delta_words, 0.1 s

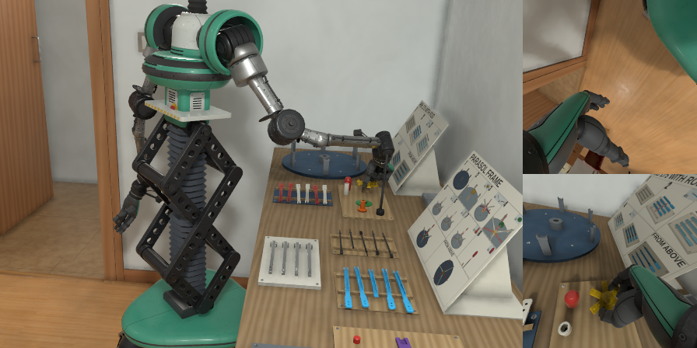R 397 622 1730, -29 94 19, 57 2 82, 23, tips 15 21 125, 15 73 125, 6 44 74, -10 40 66, -22 39 60. L -556 938 1981, -60 51 -62, 1 -76 -65, 96, tips 15 12 123, 21 -106 124, 4 -106 125, -13 -107 122, -28 -104 102. Base. Camera 1426, 1 33 94, 100 -4 0

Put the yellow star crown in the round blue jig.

R up 14 close 4t501504499i501495499m500500499r500500499l500500499 Lt500500500 B500500500
